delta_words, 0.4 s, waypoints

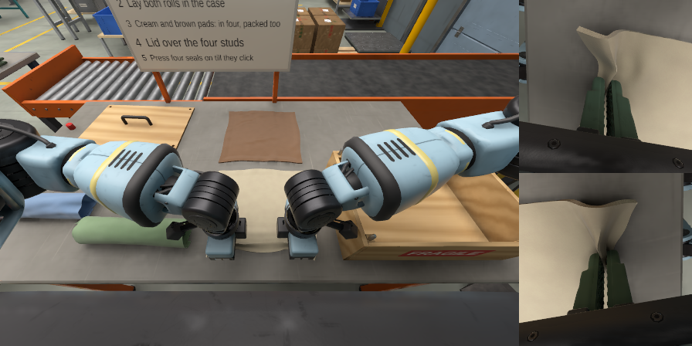R 81 462 136, 0 100 -2, 0 -2 -100, 6. L -70 463 137, 1 100 -1, 0 1 100, 5. Base. Head 0 53. Camera 478, 0 80 60, 100 0 0

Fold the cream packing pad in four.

R right 1 down 3 away 3 tipaway 0 close 3 L left 1 down 3 away 3 tipaway 0 close 3 B500500500
